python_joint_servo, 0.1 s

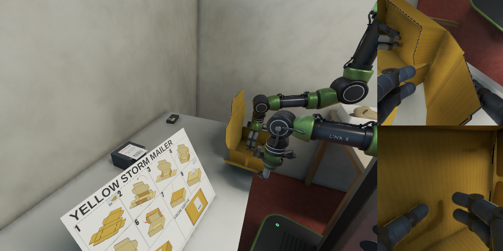R joints -23 -4 84 -10 -83 -74, 388 -37 29, -7 49 -87, -13 86 49, 28, tips 0 -23 145, 12 23 147, -12 23 146. L joints 1 -33 118 -4 -86 -57, 289 166 105, 34 -48 -81, -43 68 -59, 61, tips 0 40 146, 12 -38 146, -12 -38 147. Torso joints 789. Base. Camera 175 776 582, 54 -69 -48, -79 -61 0
right.servo_j([-0.405, -0.067, 1.465, -0.177, -1.442, -1.293])
right.gripper.move(0.028)
right.move_thumb(0.000, -0.023, 0.145)
right.move_index(0.012, 0.023, 0.147)
right.move_middle(-0.012, 0.023, 0.146)
left.servo_j([0.020, -0.577, 2.056, -0.074, -1.495, -0.999])
left.gripper.move(0.061)
left.move_thumb(0.000, 0.040, 0.146)
left.move_index(0.012, -0.038, 0.146)
left.move_middle(-0.012, -0.038, 0.147)
torso.move(0.789)
base.move(0.000, 0.000, 0.000)

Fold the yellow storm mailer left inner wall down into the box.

right.servo_j([-0.402, -0.065, 1.443, -0.172, -1.425, -1.294])
right.gripper.move(0.047)
right.move_thumb(0.000, -0.041, 0.148)
left.servo_j([-0.059, -0.528, 2.122, -0.070, -1.615, -1.147])
left.gripper.move(0.060)
left.move_thumb(0.000, 0.040, 0.145)
